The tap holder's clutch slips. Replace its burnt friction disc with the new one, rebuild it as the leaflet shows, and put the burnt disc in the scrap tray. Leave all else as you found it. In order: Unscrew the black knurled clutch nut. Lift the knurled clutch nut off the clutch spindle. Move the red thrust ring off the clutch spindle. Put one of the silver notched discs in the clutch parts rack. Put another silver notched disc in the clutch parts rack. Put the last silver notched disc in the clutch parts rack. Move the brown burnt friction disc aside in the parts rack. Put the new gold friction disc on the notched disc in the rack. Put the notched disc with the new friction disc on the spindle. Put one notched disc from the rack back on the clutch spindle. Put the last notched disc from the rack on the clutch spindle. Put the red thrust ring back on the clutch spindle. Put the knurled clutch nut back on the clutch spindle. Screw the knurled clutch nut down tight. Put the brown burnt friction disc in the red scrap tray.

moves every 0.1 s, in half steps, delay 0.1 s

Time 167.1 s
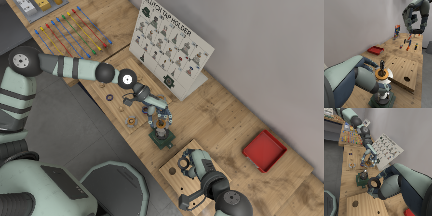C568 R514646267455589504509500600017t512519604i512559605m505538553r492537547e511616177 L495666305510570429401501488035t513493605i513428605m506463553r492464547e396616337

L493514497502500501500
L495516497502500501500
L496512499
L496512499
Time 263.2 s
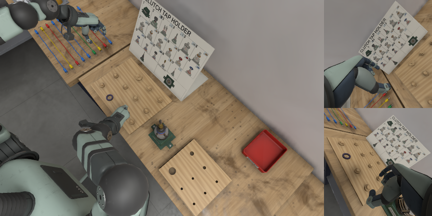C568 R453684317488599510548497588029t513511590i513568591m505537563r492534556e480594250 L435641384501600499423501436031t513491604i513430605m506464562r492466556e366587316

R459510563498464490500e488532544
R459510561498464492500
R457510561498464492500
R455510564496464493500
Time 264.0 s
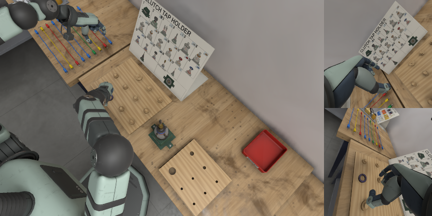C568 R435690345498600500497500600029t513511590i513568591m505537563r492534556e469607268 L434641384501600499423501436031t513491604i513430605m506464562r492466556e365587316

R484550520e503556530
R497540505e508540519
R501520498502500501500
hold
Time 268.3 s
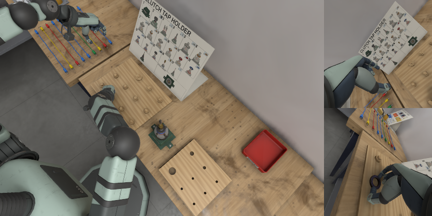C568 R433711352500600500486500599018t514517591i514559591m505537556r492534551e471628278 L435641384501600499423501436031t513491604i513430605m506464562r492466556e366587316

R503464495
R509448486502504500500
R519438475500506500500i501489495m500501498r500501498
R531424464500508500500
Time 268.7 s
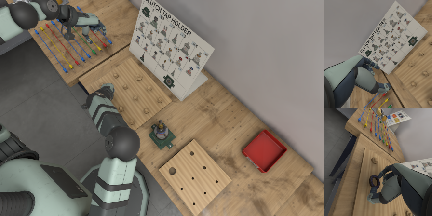C568 R433705351500600500487500599018t514518591i515559592m505537554r492534549e472623276 L435641384501600499423501436031t513491604i513430605m506464562r492466556e366587316

R539414456500512498500
R544410453500514498500
R544408451500512500500r500501499
R544408451500512500500e534448443
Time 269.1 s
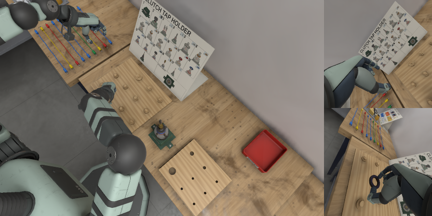C568 R441688343501600500495500600018t514518591i514559592m505538553r492535547e478610267 L435641384501600499423501436031t513491604i513430605m506464562r492466556e366587316

R544408451500514500500
R544410451498514500500
R544410451498514500500
R548412450500514498500
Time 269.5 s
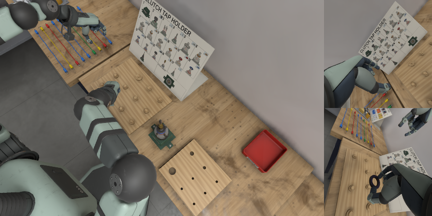C568 R450669333500600500505500600018t514518591i514559592m505538553r492536547e484599253 L435641384501600499423501436031t513491604i513430605m506464562r492466556e366587316

R554416448500514498500
R563426446500516500500
R575438445500520500500
R586456445500522500500e531496439
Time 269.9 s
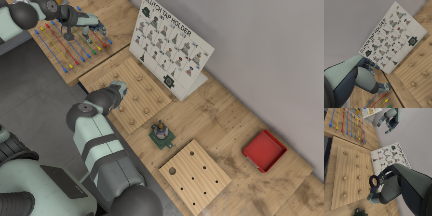C568 R462651323501600500516500599018t514518591i514559592m505538553r492536547e488591238 L435641384501600499423501436031t513491604i513430605m506464562r492466556e366587316

R592470447500522500500e536504444
R597484450500522500500e535508447
R600494452500524498500e532510451
R600498452500524498500e530514454
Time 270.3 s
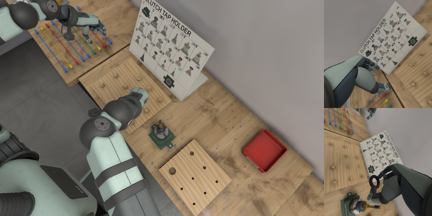C568 R481645312500600500531500595018t514518591i514559592m505538553r492536547e495591225 L435641384501600499423501436031t513491604i513430605m506464562r492466556e366587316

R600498452500524500500e531516456
R600498452500524500500e527518459
R602498451500524498500
R600498452500524498500
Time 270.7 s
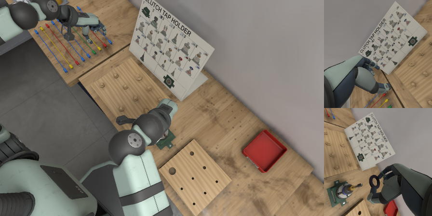C568 R502645302500600500548500588018t514518591i514559592m505538553r492536547e502594214 L435641384501600499423501436031t513491604i513430605m506464562r492466556e366587316

R598498452500524500500
R598498452500524500500
R600498454500524498500
R601504456500524498500
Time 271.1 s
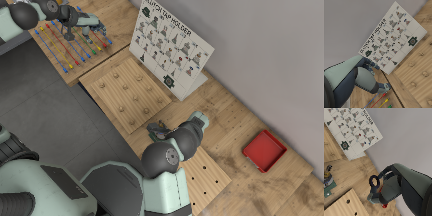C568 R523645292500600500562500578018t514518591i514559592m505538553r492536547e506598206 L435641384501600499423501436031t513491604i513430605m506464562r492466556e366587316

R600512462500524500500e521524493
R600526470500524500500
R600538479502522500500
R594550490501520498500
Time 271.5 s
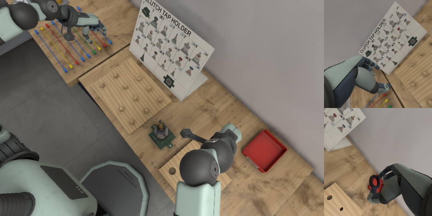C568 R545647284500600500575500566018t514518591i514559592m505538553r492536547e510602204 L435641384501600499423501436031t513491604i513430605m506464562r492466556e366587316

R590558499500520498500
R584564507500518500500
R580568510500516500500
R579570512501516498500
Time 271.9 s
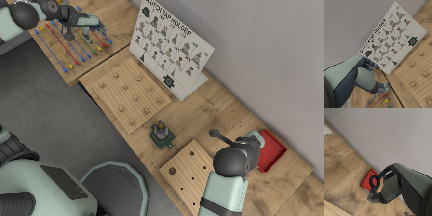C568 R565660283500600500584500555018t514518591i514559592m505538553r492536547e514608210 L435641384501600500423501436031t513491604i513430605m506464562r492466556e366587316

R579572512501518498500
R579572512502518500500
R579572512500516500500
R579574512500516500500
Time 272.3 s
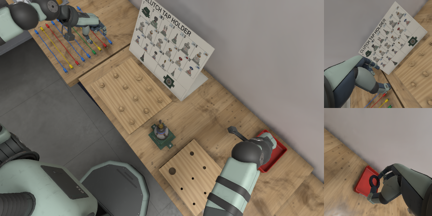C568 R583675286500600500590500544018t514518591i514559592m505538553r492536547e518617222 L435641384501600500423501436031t513491604i513430605m506464562r492466556e365587316

R573578512502516500500
R556582511502512500500
R537580510501506498500
R520564506
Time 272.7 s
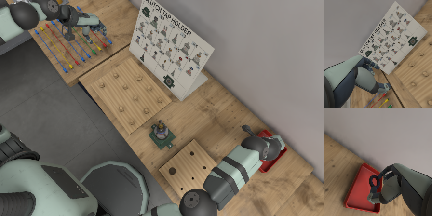C568 R598692288500600500594500534018t514518591i514559592m505538553r492536547e518634240 L435641384501600499423501436031t513491604i513430605m506464562r492466556e365587316

R507544503
R500520500
hold
hold
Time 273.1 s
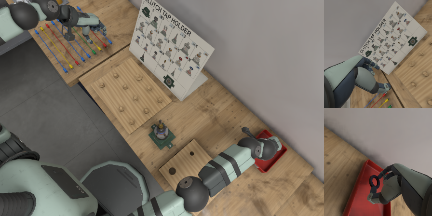C568 R602702290501600500594499534018t514518591i514559592m505538553r492536547e517646246 L435641384501600499423501436031t513491604i513430605m506464562r492466556e365587316

hold
hold
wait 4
R491498496
hold
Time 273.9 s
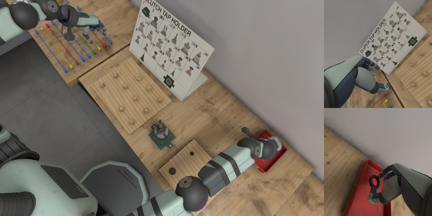C568 R602702290501600500594499534018t514518591i514559592m505538553r492536547e517646246 L435641384501600499423501436031t513491604i513430605m506464562r492466556e365587316

hold
hold
hold
R493502497
R493506496
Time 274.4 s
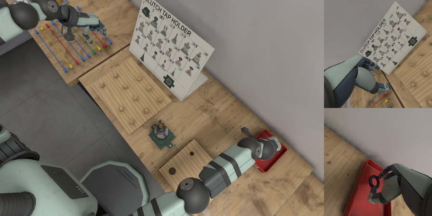C568 R601702290501600500594499533018t514518591i514559592m505538553r492536547e518644245 L435641384501600499423501436031t513491604i513430605m506464562r492466556e365587316

R495510495
R497510497
R495510497
R495508497
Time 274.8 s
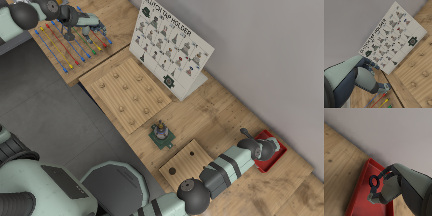C568 R601704290501600500594499533018t514518591i514559592m505538553r492536547e518645245 L435641384501600499423501436031t513491604i513430605m506464562r492466556e365587316

R495508497
R495510497
R495510497t501509497i502488494
R495510497
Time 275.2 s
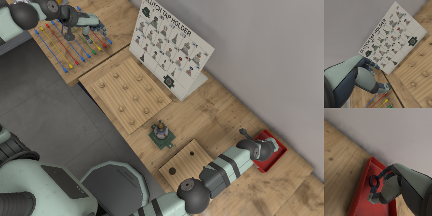C568 R601707290501600500594499533018t514518591i514559592m505538553r492536547e518646245 L435641384501600499423501436031t513491604i513430605m506464562r492466556e365587316

R495510497
R495510497
R495508497
R495508497
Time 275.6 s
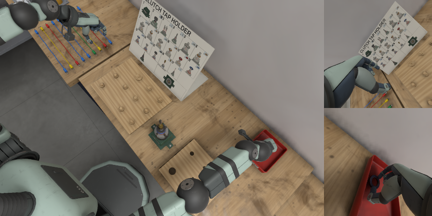C568 R601709290501600500594499534018t514518591i514559592m505538553r492536547e518648245 L435641384501600499423501436031t513491604i513430605m506464562r492466556e365587316

R495510497
R495510497
R495508497
R495498497
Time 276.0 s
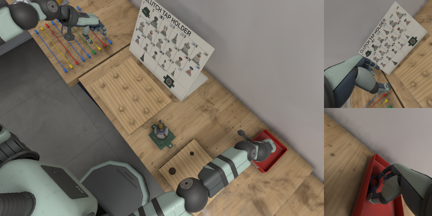C568 R601711290501600500594499533018t514518591i514559591m505538553r492536547e518650245 L435641384501600499423501436031t513491604i513430605m506464562r492466556e365587316

hold
hold
hold
hold
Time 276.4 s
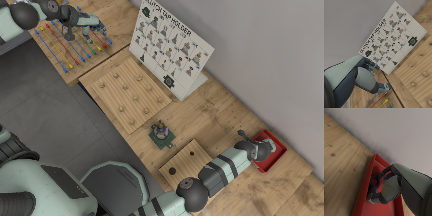C568 R601711290501600500594499534018t514518591i514559591m505538553r492536547e518650245 L435641384501600499423501436031t513491604i513430605m506464562r492466556e365587316

hold
R495498495t501505499i501493498
Rt500501500i500499500
Rt500499500i500501500
hold
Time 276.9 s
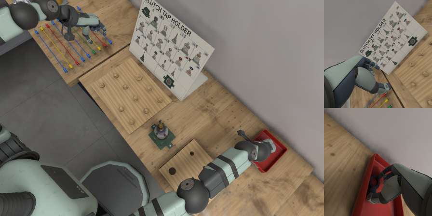C568 R601711290501600500594499534018t514518591i514559592m505538553r492536547e518649245 L435641384501600499423501436031t513491604i513430605m506464562r492466556e365587316

Rt500498500i500502500
hold
Rt499495500i499505500
Rt497493500i499508500m500499504r500499504
Rt499492501i499509501m500498506r500498505
Rt500495501m500499507r500498506
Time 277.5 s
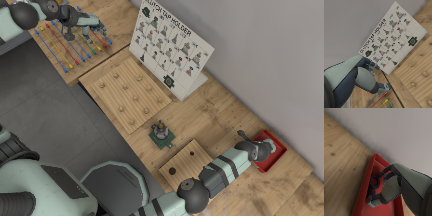C568 R601711290501600500594499534030t512510591i513568592m505537556r492535550e518649245 L435641384501600499423501436031t513491604i513430605m506464562r492466556e365587316

Rm500500505r500499505
Rm500500504r500500504
hold
hold
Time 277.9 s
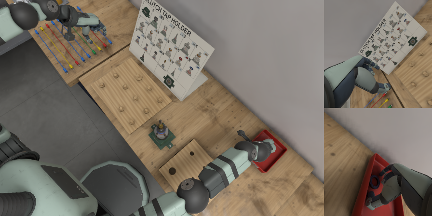C568 R601711290501600500594499534033t513508592i513570593m505536562r492534555e518649245 L435641384501600499423501436031t513491604i513430605m506464562r492466556e365587316

R495490497
R493474496
R488454495
R486432493
R479420489
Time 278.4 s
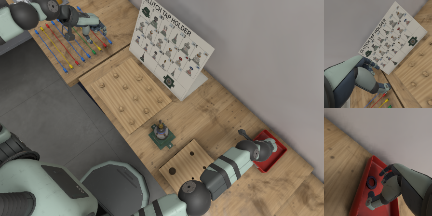C568 R600706289501600500594499533033t513508592i513570593m505536562r492534555e519644243 L435641384501600499423500436031t513491604i513430605m506464562r492466556e365587316

R469414483
R460412477
R450418473
R448426471
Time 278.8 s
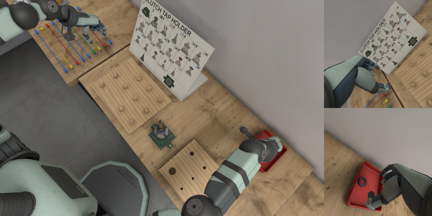C568 R595689286501600500594499533033t513508592i513570593m505536562r492534555e520628233 L435641384501600499423500436031t513491604i513430605m506464562r492466556e365587316

R450438473
R460450477
R472464484
R483478490
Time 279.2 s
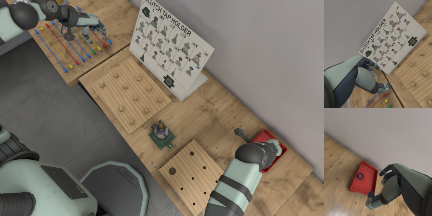C568 R584675281501600500594499533033t513508592i513570593m505536562r492534555e518615220 L435641384501600499423501436031t513491604i513430605m506464562r492466556e365587316

R491490496
hold
hold
hold
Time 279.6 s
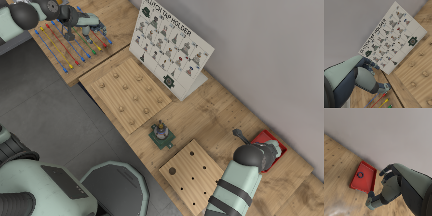C568 R583673280500600500594500533033t513508592i513570593m505536562r492534555e518614219 L435641384501600499423500436031t513491604i513430605m506464562r492466556e366587316

hold
hold
R500498500
R500498502
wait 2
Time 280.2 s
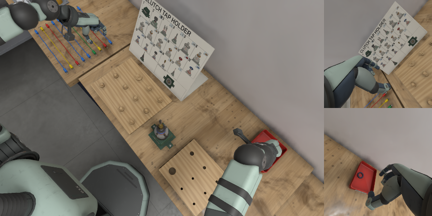C568 R583673280500600500594500533033t513508592i513570593m505536562r492534555e518615220 L435641384501600499423501436031t513491604i513430605m506464562r492466556e365587316

hold
hold
hold
hold
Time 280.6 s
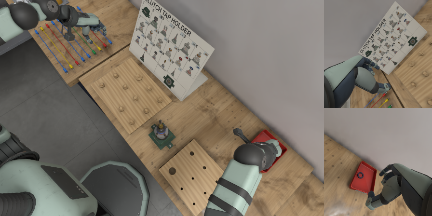C568 R583673280500600500594500533033t513508592i513570593m505536562r492534555e518615220 L435641384501600499423501436031t513491604i513430605m506464562r492466556e365587316

hold
hold
hold
hold
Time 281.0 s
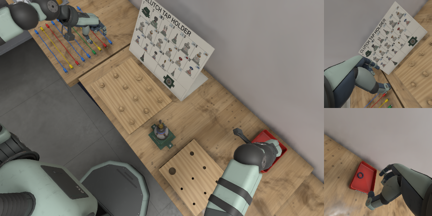C568 R583673280500600500594500533033t513508592i513570593m505536562r492534555e518615220 L435641384501600499423501436031t513491604i513430605m506464562r492466556e365587316

done
